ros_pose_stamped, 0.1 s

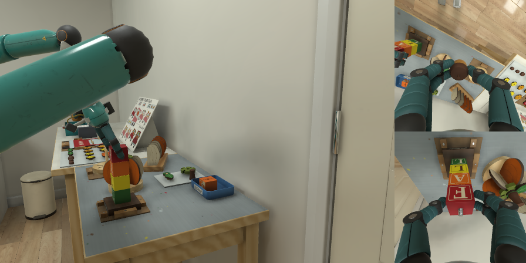R 492 -11 171, 39 -11 -91, 28 96 1, 48, tips 0 -33 145, 12 32 146, -12 32 147. L 468 202 264, 0 0 -100, -10 99 0, 22, tips 0 20 145, 12 -19 146, -12 -20 146. Base. Camera 130 -718 361, 68 71 -18, 72 -69 -2
right_pose: {position: {x: 0.4925, y: -0.0113, z: 0.1707}, orientation: {x: 0.140, y: 0.968, z: -0.026, w: 0.208}}
right_gripper: {position: 0.0478}
right_thumb: {thumb_x: 0.0000, thumb_y: -0.0329, thumb_z: 0.1454}
right_index: {index_x: 0.0115, index_y: 0.0321, index_z: 0.1464}
right_middle: {middle_x: -0.0115, middle_y: 0.0318, middle_z: 0.1468}
left_pose: {position: {x: 0.4677, y: 0.2022, z: 0.2643}, orientation: {x: 0.051, y: -0.999, z: -0.001, w: 0.000}}
left_gripper: {position: 0.0223}
left_thumb: {thumb_x: 0.0000, thumb_y: 0.0198, thumb_z: 0.1446}
left_index: {index_x: 0.0115, index_y: -0.0190, index_z: 0.1457}
left_middle: {middle_x: -0.0115, middle_y: -0.0202, middle_z: 0.1464}
base: {forward: 0.0000, left: 0.0000, turn_left: 0.000}

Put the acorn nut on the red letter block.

right_pose: {position: {x: 0.4922, y: -0.0113, z: 0.1995}, orientation: {x: 0.141, y: 0.968, z: -0.025, w: 0.208}}
right_gripper: {position: 0.0693}
right_thumb: {thumb_x: 0.0000, thumb_y: -0.0434, thumb_z: 0.1454}
right_index: {index_x: 0.0115, index_y: 0.0423, index_z: 0.1464}
right_middle: {middle_x: -0.0115, middle_y: 0.0425, middle_z: 0.1468}
left_pose: {position: {x: 0.4677, y: 0.2020, z: 0.2643}, orientation: {x: 0.051, y: -0.999, z: -0.001, w: 0.000}}
left_gripper: {position: 0.0077}
left_thumb: {thumb_x: 0.0000, thumb_y: 0.0058, thumb_z: 0.1397}
left_index: {index_x: 0.0115, index_y: -0.0097, index_z: 0.1426}
left_middle: {middle_x: -0.0115, middle_y: -0.0062, middle_z: 0.1415}
